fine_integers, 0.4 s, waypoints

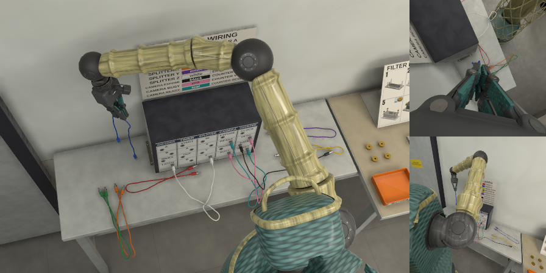R 803 -13 411, -23 -10 -97, -38 93 0, 2. Base. Camera 11 340 1729, 36 -34 -87, -65 -76 3
80328,-1302,41074,5588,-28394,780,210,0,0,0

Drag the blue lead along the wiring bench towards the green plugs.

81815,-3652,39498,1511,-28902,331,0,1,0,2
